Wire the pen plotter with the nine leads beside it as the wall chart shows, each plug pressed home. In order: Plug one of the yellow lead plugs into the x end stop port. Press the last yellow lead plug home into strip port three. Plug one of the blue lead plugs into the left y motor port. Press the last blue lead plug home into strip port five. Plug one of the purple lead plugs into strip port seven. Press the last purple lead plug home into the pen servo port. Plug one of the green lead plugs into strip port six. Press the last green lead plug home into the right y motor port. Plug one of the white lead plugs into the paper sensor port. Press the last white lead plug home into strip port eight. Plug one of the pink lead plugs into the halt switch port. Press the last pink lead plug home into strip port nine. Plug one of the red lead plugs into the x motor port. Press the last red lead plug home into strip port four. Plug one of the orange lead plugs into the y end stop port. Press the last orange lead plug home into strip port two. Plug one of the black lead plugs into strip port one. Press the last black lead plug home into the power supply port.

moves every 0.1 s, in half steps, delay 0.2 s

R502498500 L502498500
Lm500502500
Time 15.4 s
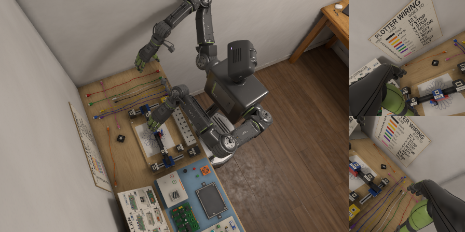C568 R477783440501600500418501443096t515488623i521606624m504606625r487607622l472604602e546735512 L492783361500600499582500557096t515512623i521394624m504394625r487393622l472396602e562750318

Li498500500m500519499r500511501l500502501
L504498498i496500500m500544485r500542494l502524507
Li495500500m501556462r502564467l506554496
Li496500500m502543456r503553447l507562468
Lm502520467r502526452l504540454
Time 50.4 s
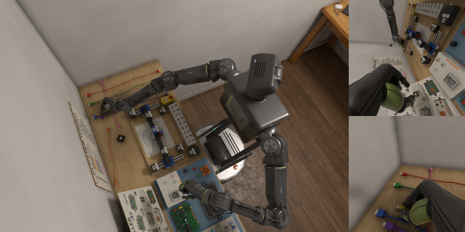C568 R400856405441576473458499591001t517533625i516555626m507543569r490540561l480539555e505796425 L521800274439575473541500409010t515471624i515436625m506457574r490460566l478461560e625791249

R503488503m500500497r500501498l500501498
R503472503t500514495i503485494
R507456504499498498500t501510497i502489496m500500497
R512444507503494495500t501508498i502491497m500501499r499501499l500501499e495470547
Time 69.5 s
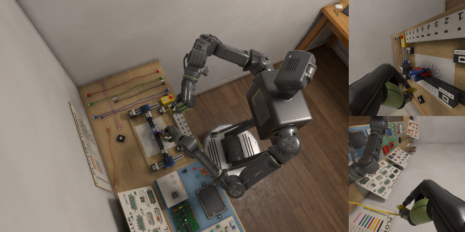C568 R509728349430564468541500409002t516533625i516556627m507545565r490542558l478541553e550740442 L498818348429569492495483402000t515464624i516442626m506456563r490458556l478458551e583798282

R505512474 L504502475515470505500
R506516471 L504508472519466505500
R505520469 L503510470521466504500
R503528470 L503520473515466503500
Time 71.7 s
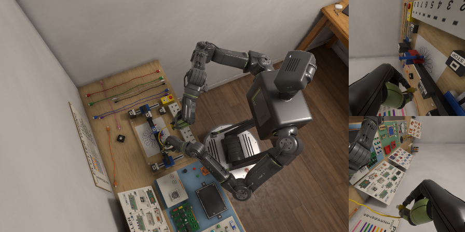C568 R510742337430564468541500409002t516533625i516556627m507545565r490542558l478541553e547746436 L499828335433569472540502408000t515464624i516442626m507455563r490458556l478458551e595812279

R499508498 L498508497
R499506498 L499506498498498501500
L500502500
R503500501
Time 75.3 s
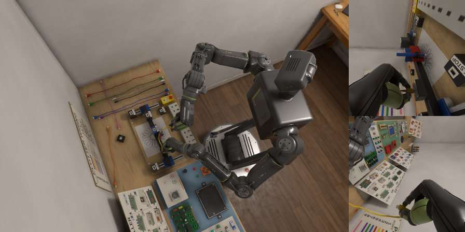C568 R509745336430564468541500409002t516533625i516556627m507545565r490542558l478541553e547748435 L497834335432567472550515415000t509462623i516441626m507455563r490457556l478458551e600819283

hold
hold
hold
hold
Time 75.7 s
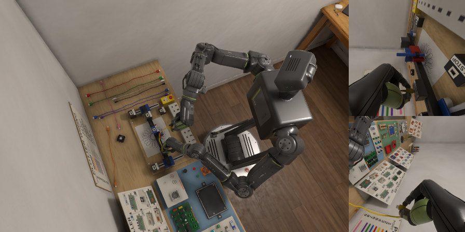C568 R509745336430564468541500409002t516533625i516556627m507545565r490542558l478541553e547748435 L497834335432567472550515415000t509462623i516442626m507455563r490457556l478458551e600819283

hold
L506514494510496501500
L508514493520492507500
L505514492516492504500
L501516495507494500500
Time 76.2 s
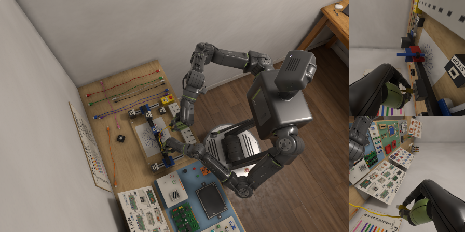C568 R509745336430564468541500409002t516533625i516556627m507545565r490542558l478541553e547748435 L497834335431568473550518415000t509461623i516441626m507455563r490457556l478458551e601820283

L502516496502496499500
hold
L502516496502498499500
L500516493504498500500
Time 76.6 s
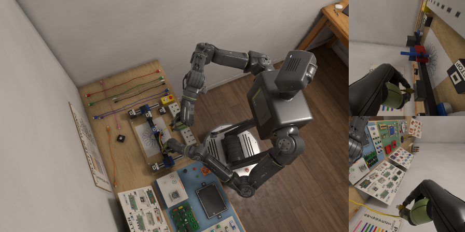C568 R509745336430564468541500409002t516533625i516556627m507545565r490542558l478541553e547748435 L498834334430567476553526419000t509461623i516441626m507455563r490457556l478458551e604823284

L501516495
L502516496498500497500
hold
hold
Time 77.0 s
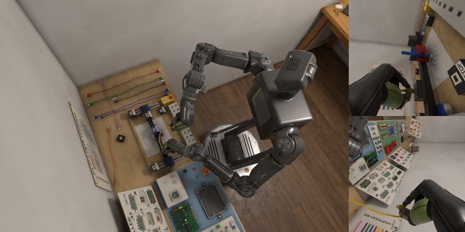C568 R509745336430564468541500409002t516533625i516556627m507545565r490542558l478541553e547748435 L498834334429566477553529420000t509461623i516441626m507455563r490457556l478458551e605824284

L507516496507498500500t508484494i504520492
L509518495514496504500t508483494i504521492
L506518494513494502500
L500518496
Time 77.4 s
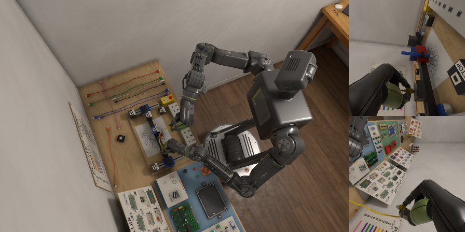C568 R509745336430564468541500409002t516533625i516556627m507545565r490542558l478541553e547748435 L498834334428566478552531421000t509461623i516441626m507455563r490457556l478458551e606824284

L500518500490498492500
L501516502481498488500
L500516500484498489500
L499516494494500494500
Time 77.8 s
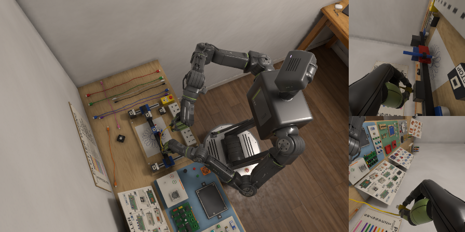C568 R509745336430564468541500409002t516533625i516556627m507545565r490542558l478541553e547748435 L498834334428566479554534423000t508457621i520440627m506455563r490457556l478458551e607826286

L504516491507500500500
L510516489514498504500
L507516491507498500500
L500514493496500498500
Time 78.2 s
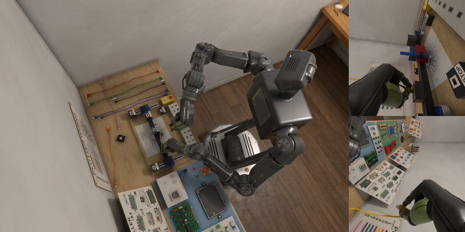C568 R509745336430564468541500409002t516533625i516556627m507545565r490542558l478541553e547748435 L498835335429567477554530422000t507455621i520440627m506455563r490457556l478458551e606825286

L499514494494500494500
hold
L503514494498498497500
hold
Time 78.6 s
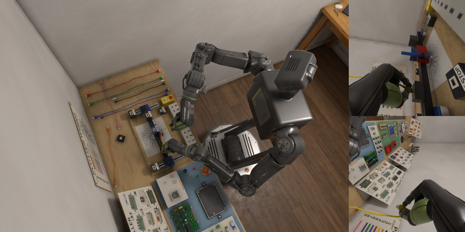C568 R509745336430564468541500409002t516533625i516556627m507545565r490542558l478541553e547748435 L498835335429566478554533422000t507454620i520439627m506455563r490457556l478458551e607826286

hold
hold
hold
L501508497t509491498
L498502501t509492498i499522491
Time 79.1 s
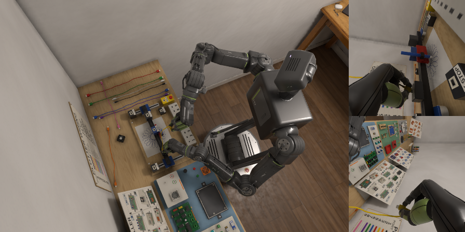C568 R509745336430564468541500409002t516533625i516556627m507545565r490542558l478541553e547748435 L498835335429567478554532423000t507454620i520439627m506455563r490457556l478458551e607826286

R503494501 L498496504t509492498i499521492
R503488501 L499492505t510492498i500519493
R504484502 L500486507i503516494
R505482504 L500482504i502514495
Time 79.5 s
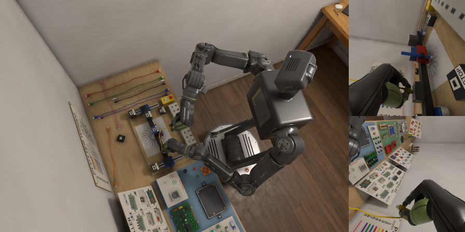C568 R509745336430564468542500409002t516533625i516556627m507545565r490542558l478541553e547748435 L498835335430567477555531423000t505459622i516441626m506455563r490457556l478458551e606826286

R505478504 L501480502i502516494
R506474503e505482497 L503480501
R508472502 L503478501t508492498i502510496m500500502r500501502l500501501
R506472503 L503480501t507504500i500498499m500501504r500504504l501503503
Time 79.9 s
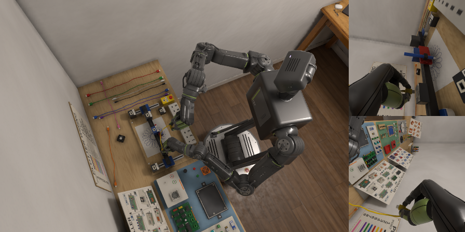C568 R509742336430564468541500409002t516533625i516556627m507545565r490542558l478541553e547746435 L497832336430567477555531423000t508462623i516442626m506455563r490457556l478458551e605825286

R506474503 Lt506511501i499490500m500503508r500502508l501502507
R505476504 L501496502t505512501i498489500m500501509r500501507
R505478504 L505494504t502511500i499490500r500500505
R504482502 L511488507497500499500t501505500i500496500r500500502l500500502
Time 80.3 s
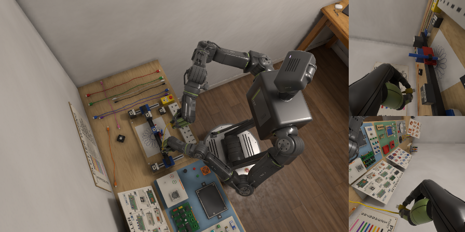C568 R510736336430564468541500409002t516533625i516556627m507545565r490542558l478541553e548742434 L498828336430567477555531423003t513466624i516440625m507456567r490460560l479461554e603824286

R504486502 L516482511494500497500t500501500i500499500m500500502r500500502
R504488502 L520478514491502496500i500501500l500500501
R504492502 L523476515486504492500r500500501
L523472515480504489500
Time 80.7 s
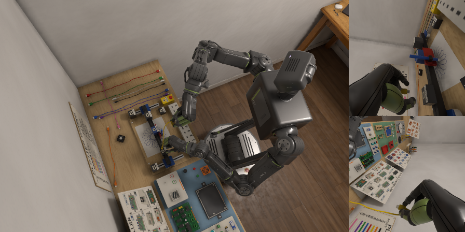C568 R510733336430564468541500409002t516533625i516556627m507545565r490542558l478541553e549740433 L499827337431568475556529422017t515476624i515430626m507456574r490460565l479461559e603824286

L524470514475506485500
L528468512472508484500
L531466505478512487500
L530466499486514492500
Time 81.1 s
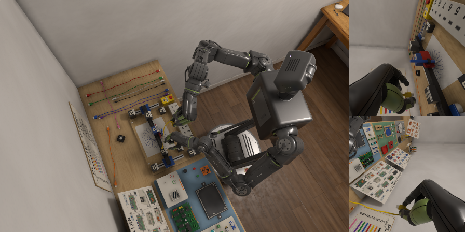C568 R510732336430564468541500409002t516533625i516556627m507545565r490542558l478541553e549740433 L504821339435569468555513417016t515475625i515431626m507457574r490460566l478461559e597819286

L526470494494516497500
L521474492499516498500
L508480490502510499500
L498484492500506500500
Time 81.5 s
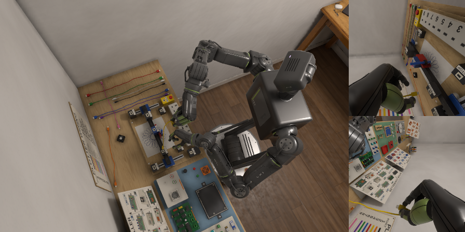C568 R510732337430564468541500409002t516533625i516556627m507545565r490542558l478541553e549740433 L510815339436569466546500411016t515475625i515431626m507457574r490460566l478461559e594813282

L495492496
hold
hold
hold
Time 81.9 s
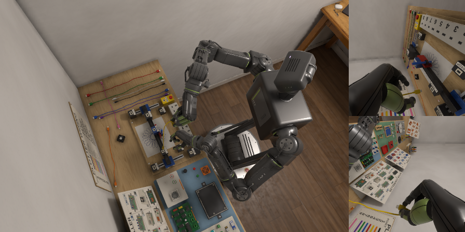C568 R510732336430564468541500409002t516533625i516556627m507545565r490542558l478541553e549740433 L510812337434569470541500409016t515475625i515431626m507457574r490460566l478461559e594811279

hold
hold
hold
hold
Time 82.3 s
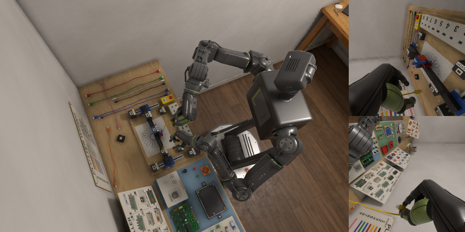C568 R510732336430564468541500409002t516533625i516556627m507545565r490542558l478541553e549740433 L510812337434569470541500409016t515475625i515431626m507457574r490460566l478461559e594811279

L500504500500508500500
L496508498500516500500
L493514492500522500500
L490516492500526500500
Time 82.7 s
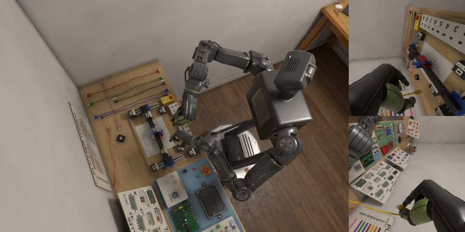C568 R510732337430564468541500409002t516533625i516556627m507545565r490542558l478541553e549740433 L510812338434569472539500408016t515475625i515431626m507457574r490460566l478461559e594810279

L486520492500530500500
L479520492500532500500
L475520494494530501500
L475518496488526500500
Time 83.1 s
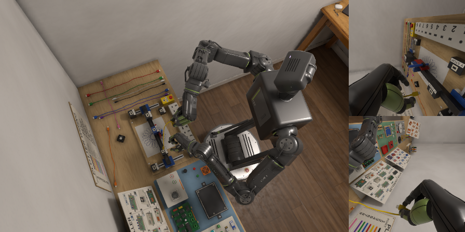C568 R510732336430564468541500409002t516533625i516556627m507545565r490542558l478541553e549740433 L507816336430569484521500402016t515475625i515431626m507457574r490460566l478461559e597808274

L477514500483518498500
L478508502478512499500
L481504504483506498500
L486502504488504500500
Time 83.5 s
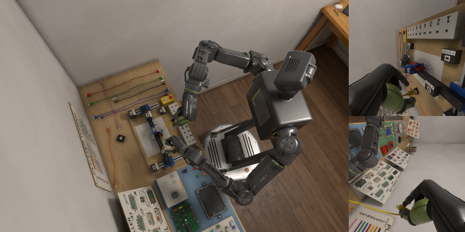C568 R510732336430564468541500409002t516533625i516556627m507545565r490542558l478541553e549740433 L501821335428569493503492400016t515475625i515431626m507457574r490460566l478461559e593805275

L494502501
L498498501
hold
hold
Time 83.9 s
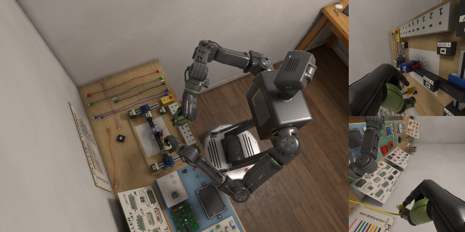C568 R510732337430564468541500409002t516533625i516556627m507545565r490542558l478541553e549740433 L498822335428569489499483402016t515475625i515431626m507457574r490460566l478461559e590803277

L504496502497502499500
L505496501497506499500t500494500i500505500
hold
Lt500494500i500506500
L503496501t500495500i500506500
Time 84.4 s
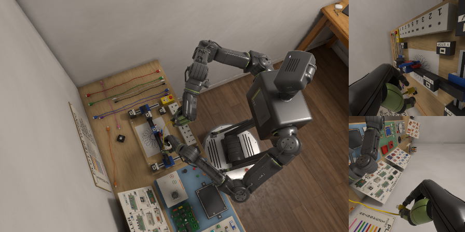C568 R510732336430564468541500409002t516533625i516556627m507545565r490542558l478541553e549740433 L498822336428569489497482402015t515474625i515432626m507457574r490460566l478461559e589802277

Lt500495500i501506500
Lt500495500i501506500
Lt500495500i501506500
Lt500497499i500503499
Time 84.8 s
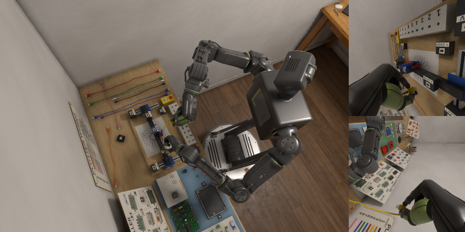C568 R510732336430564468541500409002t516533625i516556627m507545565r490542558l478541553e549740433 L498821335428569490496482402004t515467625i515439626m507457574r490460566l478461559e589802277

Lt500490497i501510497m500500498r500500498l501500499
Lt501484495i502516495m500500497r500500497l501500497
Lt501482494i503517494
Lm500500497r500500497
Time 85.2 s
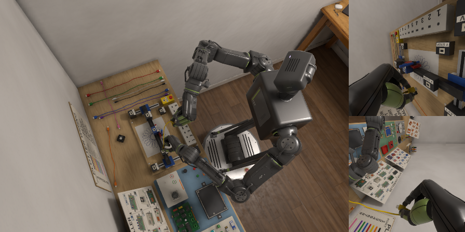C568 R510732336430564468541500409002t516533625i516556627m507545565r490542558l478541553e549740433 L498821335428569490496482402001t515465625i516442626m507457574r490460566l479461559e589802277

Lm500500497r500500497l500500498
Lm500500497l500500498
Lm500500497r500500497l500499498
hold
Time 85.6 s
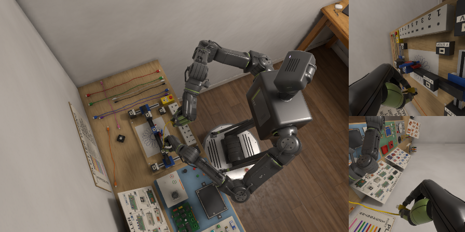C568 R510732336430564468541500409002t516533625i516556627m507545565r490542558l478541553e549740433 L498821335428569490496482402000t514464625i516443626m507457570r490460562l479461556e589802277

R504502502 L502498503501492502500m500500497r500499497l500499498
R504506502 L502498503504482502500
R502508503 L503500505509476504500m500500497r500499498l500499498
R502510503 L502500503516472504500
